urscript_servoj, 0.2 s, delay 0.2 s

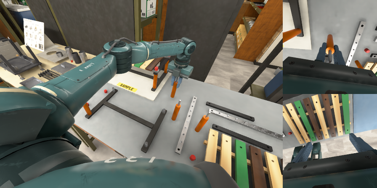R joints -9 99 26 121 -74 99 -145, 329 -378 260, 0 0 -100, 0 -100 0, 110. L joints 87 11 -94 46 91 -85 27, 614 116 112, 0 0 -100, -13 -99 0, 21. Torso joints 386. Base. Head 30 45. Camera 101 40 517, 62 35 -70, 49 -87 0
servoj([-0.1619, 1.7326, 0.4496, 2.1162, -1.2834, 1.7268, -2.5233]) # right
rq_move(0) # right
servoj([1.5231, 0.1978, -1.6334, 0.8058, 1.5860, -1.4863, 0.4753]) # left
rq_move(205) # left
set_torso([0.386])
set_base([0.000, 0.000, 0.0000])
set_head([0.5165, 0.7803])

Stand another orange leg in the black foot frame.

servoj([-0.1610, 1.7330, 0.4502, 2.1155, -1.2823, 1.7279, -2.5236]) # right
servoj([1.5821, 0.4757, -1.6419, 1.1954, 1.6043, -1.5140, 0.5842]) # left
rq_move(252) # left
set_base([0.000, 0.000, 0.0001])
